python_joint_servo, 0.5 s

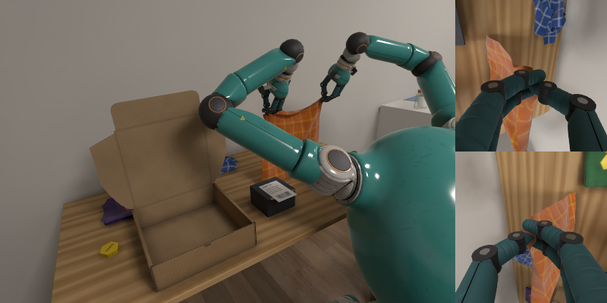R joints 153 60 -71 105 99 -96 -110, 493 -51 1117, 52 10 -85, -83 -16 -53, 0, tips 0 -4 145, 12 -2 146, -12 4 147. L joints 157 86 -73 120 -76 106 78, 444 229 1118, 52 9 -85, 84 14 53, 0, tips 0 4 142, 12 8 141, -12 -1 145. Torso joints 324. Base. Camera -398 628 1362, 89 -25 -39, -30 -95 -9
right.servo_j([2.677, 1.051, -1.240, 1.836, 1.734, -1.670, -1.923])
right.gripper.move(0.000)
right.move_thumb(0.000, -0.004, 0.145)
right.move_index(0.012, -0.002, 0.146)
right.move_middle(-0.012, 0.004, 0.147)
left.servo_j([2.745, 1.506, -1.266, 2.099, -1.318, 1.848, 1.353])
left.gripper.move(0.000)
left.move_thumb(0.000, 0.004, 0.142)
left.move_index(0.012, 0.008, 0.141)
left.move_middle(-0.012, -0.001, 0.145)
torso.move(0.324)
base.move(0.000, 0.000, 0.000)

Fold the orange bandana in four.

right.servo_j([2.632, 1.027, -1.288, 1.789, 1.694, -1.612, -1.961])
right.move_thumb(0.000, 0.023, 0.127)
right.move_index(0.012, -0.021, 0.134)
right.move_middle(-0.012, -0.020, 0.134)
left.servo_j([2.701, 1.515, -1.338, 2.083, -1.379, 1.772, 1.306])
left.move_thumb(0.000, -0.014, 0.130)
left.move_index(0.012, 0.017, 0.135)
left.move_middle(-0.012, 0.018, 0.134)
